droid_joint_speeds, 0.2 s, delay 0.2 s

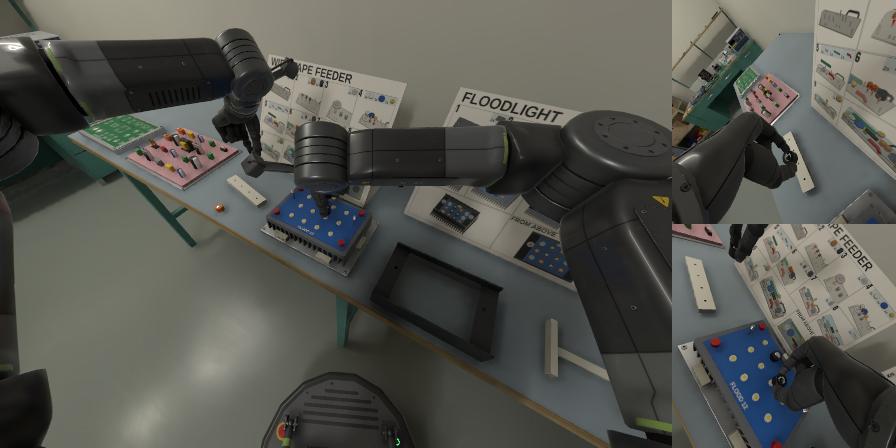R joints 107 10 -92 102 -119 89 -88, 495 59 89, 0 0 -100, 100 1 0, 8, tips 15 30 124, 16 61 126, 7 44 64, -10 42 56, -22 41 51. L joints 125 31 -115 82 76 -88 98, 625 250 143, 0 0 -100, -63 -78 -1, 10, tips 16 -28 124, 16 -59 126, 6 -45 62, -10 -43 56, -22 -42 51. Torso joints 192. Base. Head 4 42. Camera 151 8 450, 63 5 -77, 7 -100 -1

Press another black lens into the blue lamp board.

[0.00, 0.00, 0.00, 0.00, 0.00, 0.00, 0.00, 1.00, 0.000, 0.000, 0.000, 0.000, 0.000, 0.000, 0.000, 0.000, 0.000, 0.000, 0.000, 0.000, 0.000, 0.000, 0.000, 0.00, 0.00, 0.00, 0.00, 0.00, 0.00, 0.00, 1.00, 0.000, 0.000, 0.000, 0.000, 0.000, 0.000, 0.000, 0.000, 0.000, 0.000, 0.000, 0.000, 0.000, 0.000, 0.000, 0.000, 0.000, 0.000, 0.00, 0.00, 0.00]
